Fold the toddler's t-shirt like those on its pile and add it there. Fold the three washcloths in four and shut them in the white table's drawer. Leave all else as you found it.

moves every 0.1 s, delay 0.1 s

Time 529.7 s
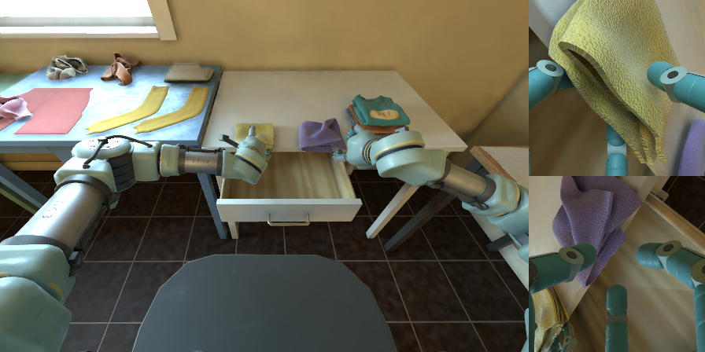C549 R556600364499561579500579439036t500474646i522513647m478513647e617579286 L485617387500547588500412547051t500533646i529482646m472484646e420571318 E500549

Lt500488497
Lt500495500i495503499m505503499
Lt500499502i500500502m499500502
Lt500500501i501499502m498499502
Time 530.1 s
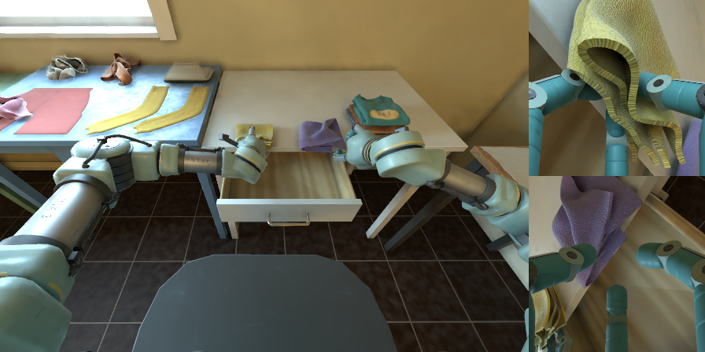C549 R556600364499561579500579439036t500474646i522513647m478513647e617579286 L485617387501547588500412547019t500521643i514492641m487492641e419570318 E500549

L499498499t500503502i505497503m494497503
Lt500507502i509495503m490495504
Lt500508502i510495503m489494504
Li509495502m492496502
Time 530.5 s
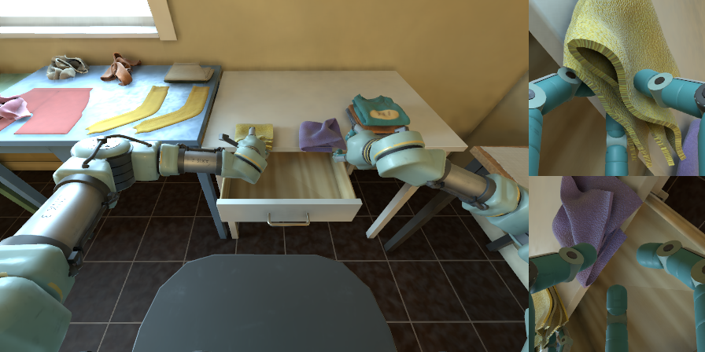C549 R556600364499561579500579439036t500474646i522513647m478513647e617579286 L485617387501547588500412547029t500525646i518489644m482489645e419570318 E500549

Li508496502m494497501
Li507496502m496498501
Lm497498501
Lt500498499i500500501m502501499
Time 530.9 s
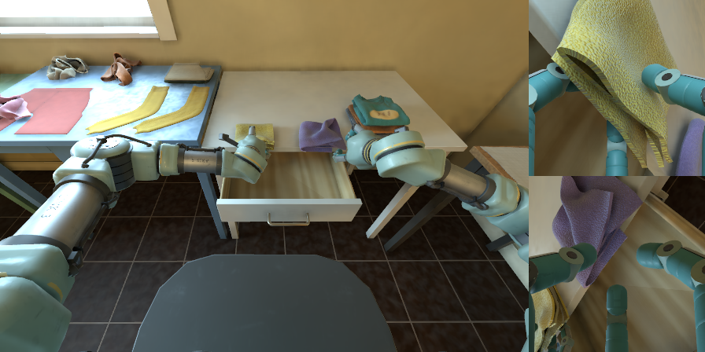C549 R556600364499561579500579439036t500474646i522513647m478513647e617579286 L485616387501547588500412547043t500530647i525485646m474485646e419570318 E500549

L499499500t500493498i493505498m509505497
Lt500487496i486509495m516509494
Lt500486495i482511492m518510492
L500498499t500488496i485508493m514508494
L500497498t500491497
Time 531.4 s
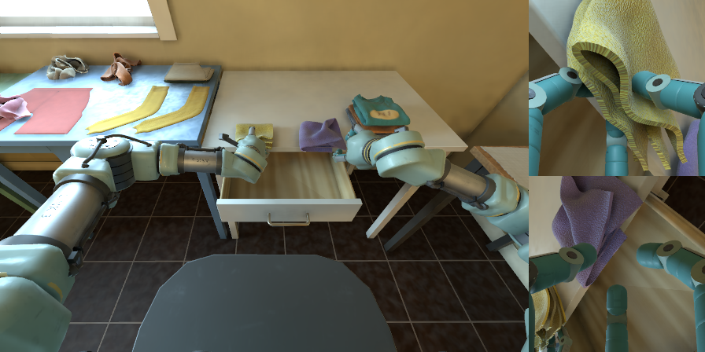C549 R556600364499561579500579439036t500474646i522513647m478513647e617579286 L485616387501547588500412547019t500520643i515492642m486492642e419570318 E500549

Li490505496m509506497
L499497499t500492497i489505496m510506496
Lt500491497i488506495m510506495
Lm511506494
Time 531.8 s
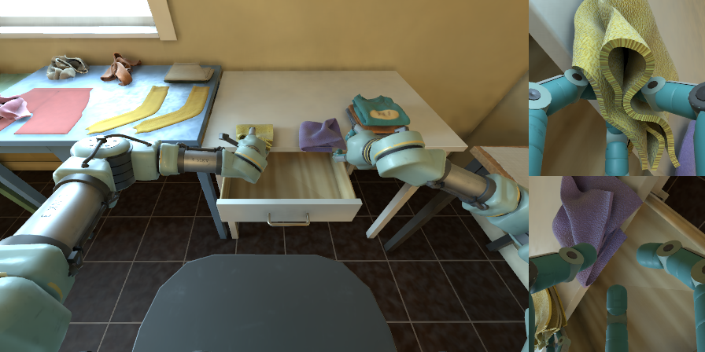C549 R556600364499561579500579439036t500474646i522513647m478513647e617579286 L485616387501547588500412547015t500517643i513493643m488493643e419570318 E500549

L499498499t500490496i488506494
Lt500490496i487507494
Lm512507494
Lt500490496i487507493
L499498499t500489495i486508492
Lm513508493
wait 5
L499498497
L499497494
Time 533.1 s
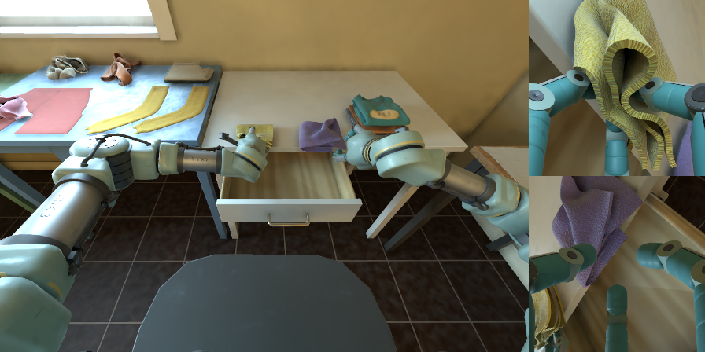C549 R556600364499561579500579439036t500474646i522513647m478513647e617579286 L485616387501547588500412547014t500516644i513493644m489493644e419570318 E500549

L499497490499500500500e500496501
L499496487498500500500
L499495485498500500500
L499494483498500500500
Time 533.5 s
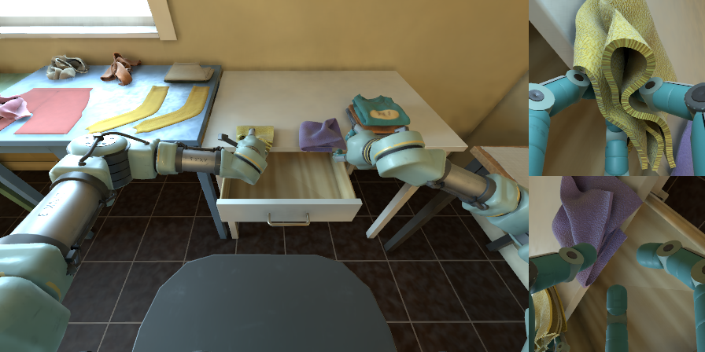C549 R556600364499561579500579439036t500474646i522513647m478513647e617579286 L485615384501548587501413548014t500516644i513493644m489493644e419569318 E500549

L498494482497500500500
L498495482497500500500
L498496482497500500500
L499496481497500500500
